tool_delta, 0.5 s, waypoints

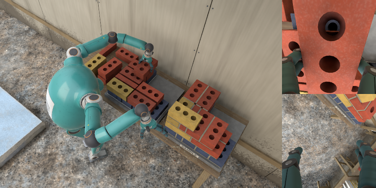R 119 1238 621, 34 93 -12, 94 -35 0, 126, tips 0 -75 146, 12 74 147, -12 74 147. L 94 1493 1395, -6 100 5, 79 8 -61, 96, tips 0 61 146, 12 -52 147, -12 -52 147. Base. Camera 1704, 3 80 59, 100 -4 0

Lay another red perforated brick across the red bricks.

R499499499500500500500 L499499503500500500483t500499500i500500501m500500501 B500500500
